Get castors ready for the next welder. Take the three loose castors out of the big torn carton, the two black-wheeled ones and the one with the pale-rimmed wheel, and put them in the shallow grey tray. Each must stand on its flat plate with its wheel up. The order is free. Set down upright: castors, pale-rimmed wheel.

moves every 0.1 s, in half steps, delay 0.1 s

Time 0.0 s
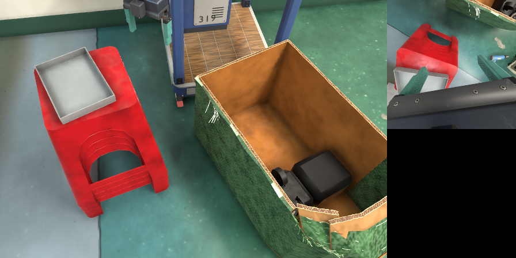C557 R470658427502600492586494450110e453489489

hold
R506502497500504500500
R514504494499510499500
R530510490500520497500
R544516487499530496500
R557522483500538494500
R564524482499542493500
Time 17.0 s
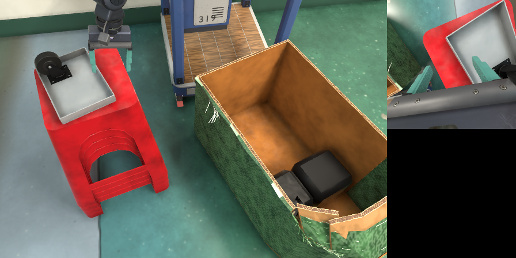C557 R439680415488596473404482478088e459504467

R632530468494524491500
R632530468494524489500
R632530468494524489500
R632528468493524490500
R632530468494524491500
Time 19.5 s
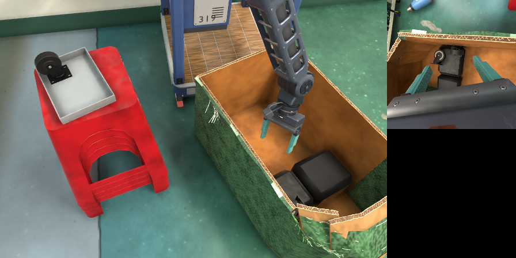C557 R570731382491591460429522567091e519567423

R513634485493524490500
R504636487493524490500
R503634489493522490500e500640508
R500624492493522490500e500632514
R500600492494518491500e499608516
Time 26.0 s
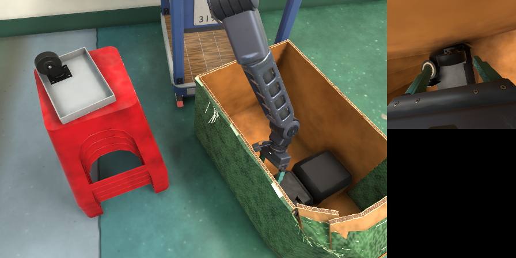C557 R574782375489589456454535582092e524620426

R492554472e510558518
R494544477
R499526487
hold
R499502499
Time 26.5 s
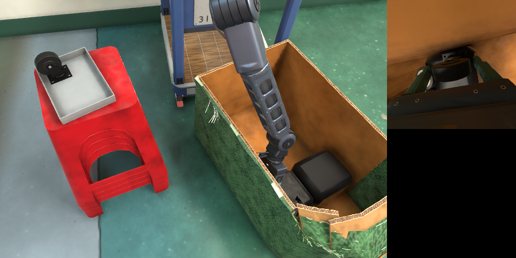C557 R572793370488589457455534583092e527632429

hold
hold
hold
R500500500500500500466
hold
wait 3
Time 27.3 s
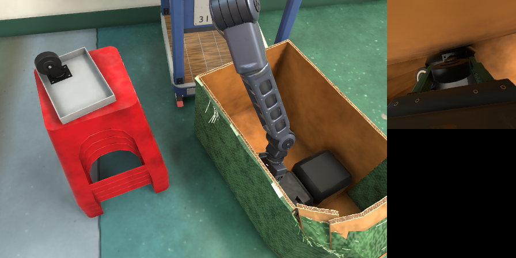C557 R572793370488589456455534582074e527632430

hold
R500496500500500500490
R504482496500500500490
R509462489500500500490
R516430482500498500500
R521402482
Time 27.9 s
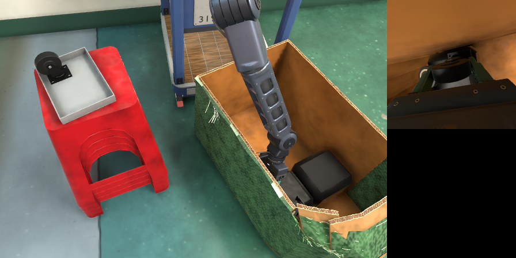C557 R573791369488589456455534582073e527630429

R523378492501494501500e487390470
R521368504504490501500e483378472
R518364516506488503500e479370476
R517364520506488503500
R517364523504488504500
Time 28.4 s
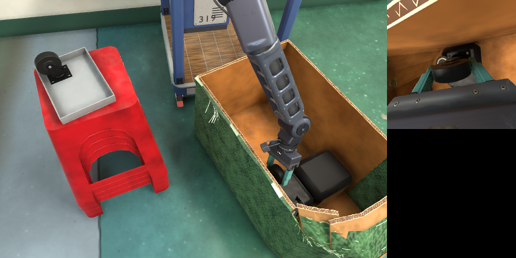C557 R577764368490590457450533580073e524607423

R515364521504486504500
R511362523504486504500e487368499
R504362521506484503500
R491364523507482504500
R479366521506478506500e474364517
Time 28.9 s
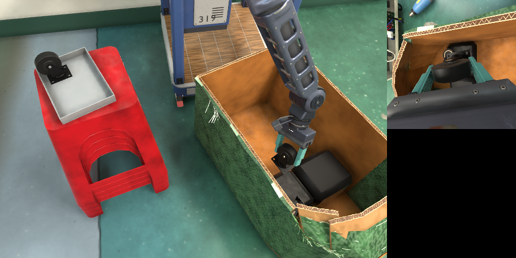C557 R580737373492591459442529576073e521579421

R460372522506476509500e467364524
R442380524506472509500e459368530
R424390522507470510500e455372534
R408402521507468510500e450380538
R392416519508468511500e447392541
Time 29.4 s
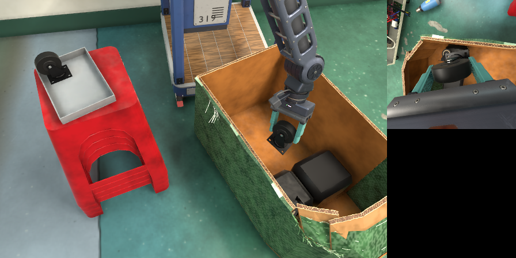C557 R569708378495592461425522563073e514549426

R383428518507466513500
R375442516507466513500
R371452515506466511500e453424541
R370458514506468511500e455432539
R367458514506468511500e457436539
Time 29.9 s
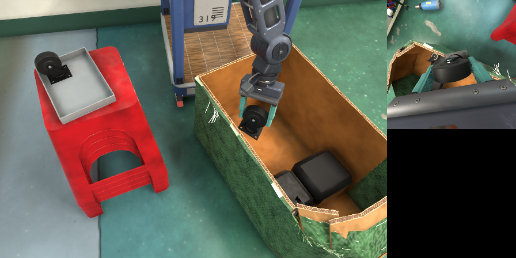C557 R543694382496594465410512542073e503528435

R368458512506468511500e466438539
R367460514504468513500e472442539
R367460514504468513500e473446538
R368460515504468513500e473450538
R368460512503468511500e470454538
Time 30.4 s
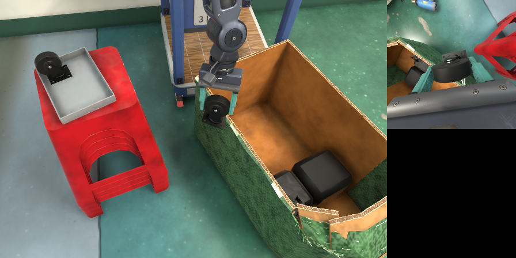C557 R515686385496594467402503519073e494515444

R367460514501468513500e464458538
R367460514500468514500
R367460514499470513500
R368458512499470513500
R367460514500470511500
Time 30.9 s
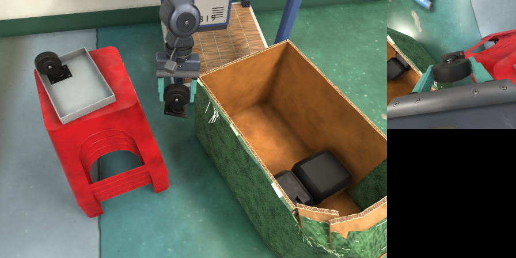C557 R489678387495594467400494498073e486506452

R370458511499470513500
R368460512497470511500
R368460512497470511500
R368460512497470511500
R367464511497472511500
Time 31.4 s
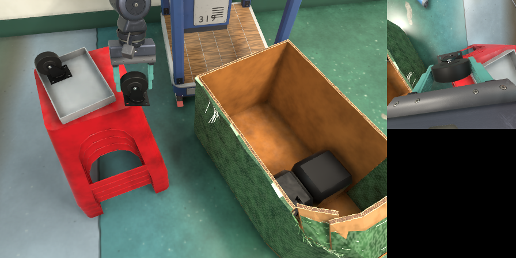C557 R457669390495593464405485473073e471501463

R364474513497472511500
R366492515497474511500
R368510515497476508500
R375530516497480508500
R387544514497482506500
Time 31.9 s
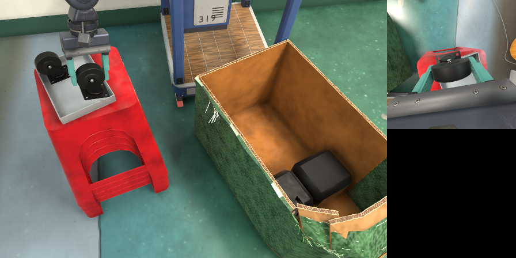C557 R428666392495592462414477455073e453502473

R412544511499488504500e426552519
R438536508497492503500e449542511
R469520506e476524504
Re489510503
Re496504501
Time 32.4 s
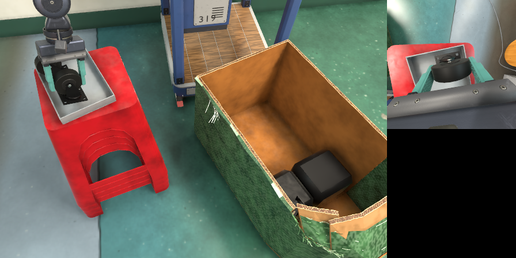C557 R413674394496592460418474449073e437512478

hold
hold
hold
R499516499503500500500
R496532499
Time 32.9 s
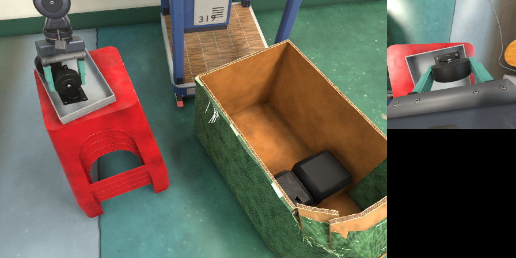C557 R413674394496591460418474449073e437513478

R493548496
R489548494
R484542490
R483532489
R480522489
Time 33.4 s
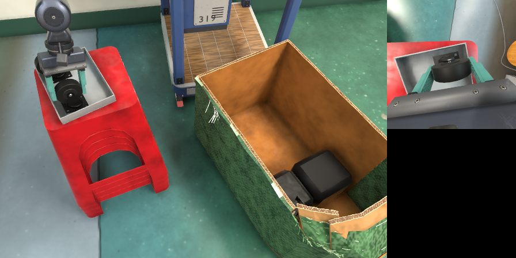C557 R411684393496592461418475448073e434520474

R484518490500500500515
R487510493
hold
hold
hold
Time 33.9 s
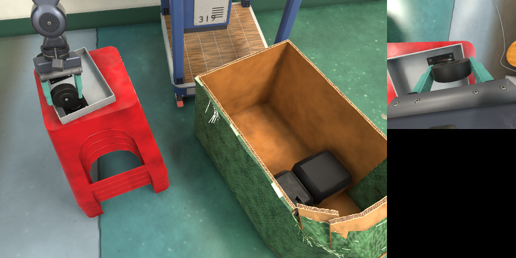C557 R408686391496592461418474448073e433524473

hold
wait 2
R501484507
R504466516
R510434527
R524416533501500499497
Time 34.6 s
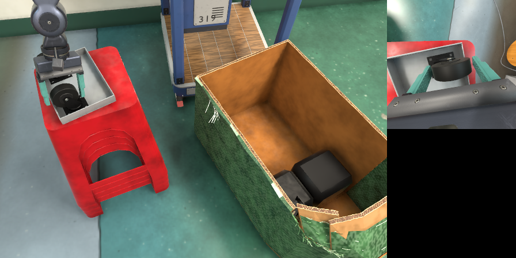C557 R408685392496592461418474449088e433522474

R561428524501500496500
R598458510501500493500
R624496492501500493495
R630514484501500493494
R633526478501500493500
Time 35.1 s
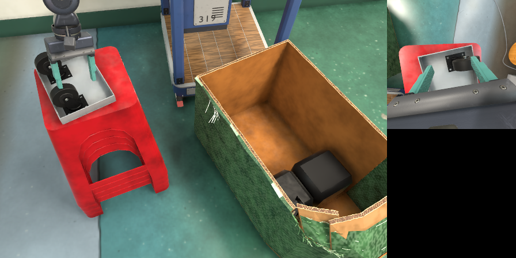C557 R422673396498592461417477449082e440509478

R633528478501500493497
R633530478501502493500
R632530479501502493500
R632528477501500493500
R632528477501500493495
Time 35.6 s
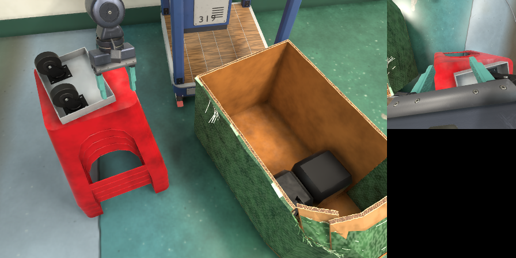C557 R451679392503593463416482449076e449512468

R632528477501500493500
R633530478500500494497
R633528478500500494500
R633528478501500493497e544530454
R632528479501502493500e544532454
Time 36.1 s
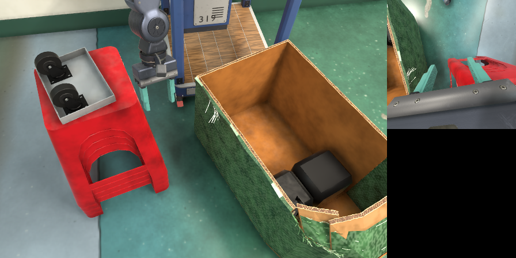C557 R480685387507593463415486449068e460516457

R632530479500502492497e547536454
R633528478500500492500e554534452
R632528477500500492497e560536452
R632528477501500493500e562536452
R632528477501500493497e567538454
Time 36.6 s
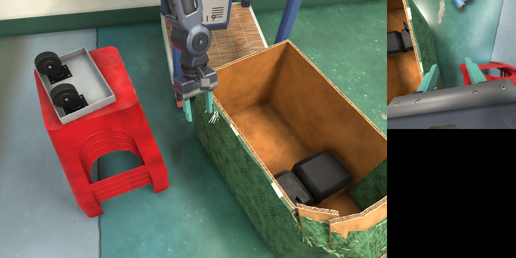C557 R508692382512592464414492449059e471524446

R633528478501500493500e568540455
R633528478501500493497
R633528478500500494500
R633528478500500494500
R632528477500502492500e575544465
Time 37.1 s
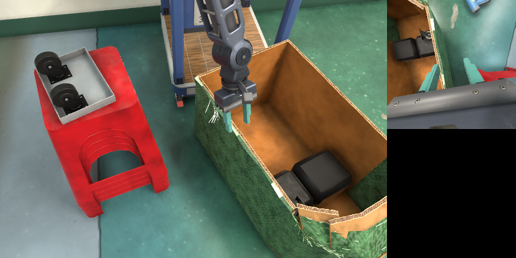C557 R537698377517592465414496450053e487532437

R633528478500502492494e574546466
R629532477500502492500e574550469
R629538479501500493497e579554469
R623550477501500493500
R619562478501500493496
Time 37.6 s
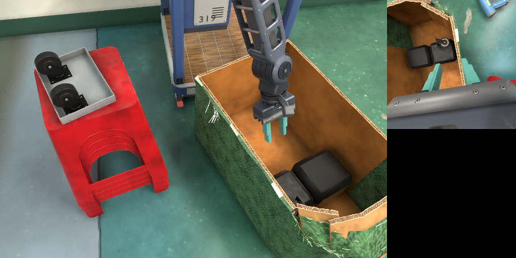C557 R565705373521591465413501451044e505541430

R609576479500500492500
R599588481500500492497
R584600479501502490500e526624475
R572610482501500490497e518634479
R554620483500502492500
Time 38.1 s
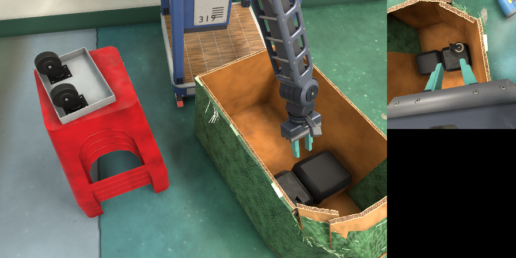C557 R589722368527590466413507451037e520561424

R540626486500500492497
R526632489500502492500
R514634489500500492497
R507634490500500492500e484652510
R503634492499500493497e489648517
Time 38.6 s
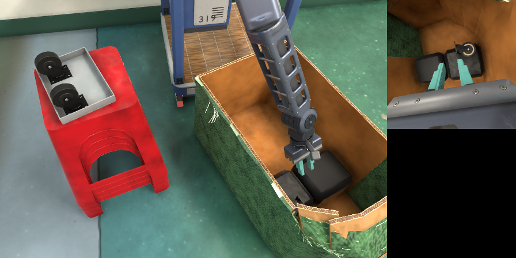C557 R598749365532589467413513452028e522591421

R500630492499502493500e494642523
R501620493500502494500e506630525
R501596493500500494500e508604525
R500570494e508576520
R500540497
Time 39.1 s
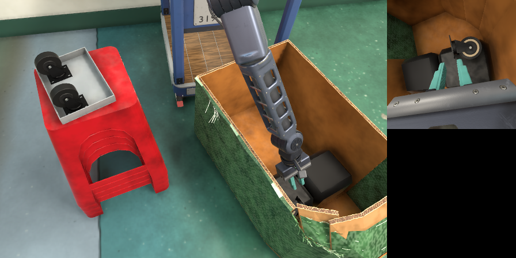C557 R599776363536587467414518452025e524620426

hold
hold
hold
hold
R504512496
R509526492
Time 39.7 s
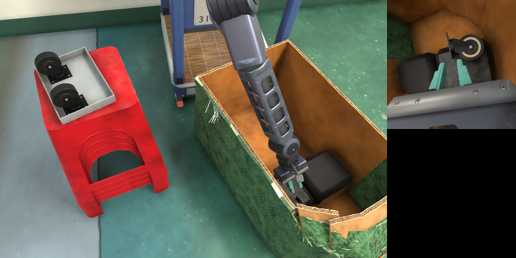C557 R599781363537587467414518452025e524626427

R516544485
R521552482500500497500
R521550482
R518542485
R511524489
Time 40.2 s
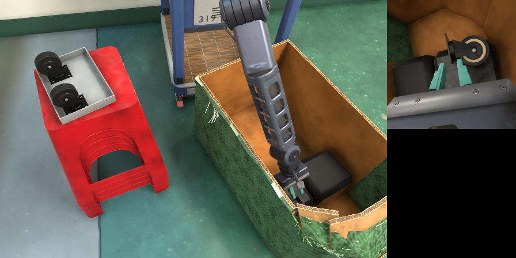C557 R602790360538587467415519452025e535634431

hold
hold
R500500500
R500500500
R500500500499500501475
hold
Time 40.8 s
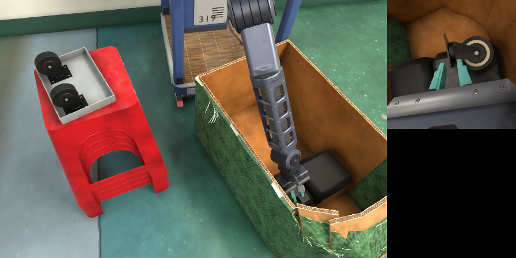C557 R603793359538586467415519452025e539637433

hold
hold
R500498500
R503492500500506500500
R506484503500514500500
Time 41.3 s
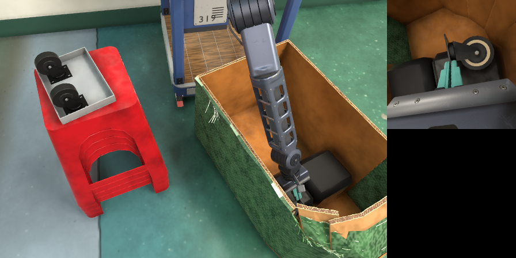C557 R603793359538586467415518451003e539637433

R510480504500526500500
R511482506500534500500
R514488509500540500500
R513492507500544500500
R511494509500546500500
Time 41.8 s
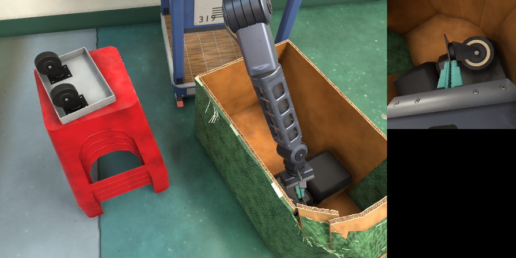C557 R605790360530587461407518468003e535636432

R513496507500548500500e489528511
R511498509499548501500
R511500511500548500500e520520511
R510498510497546500500e541504507
R511498511499546499500e545504509
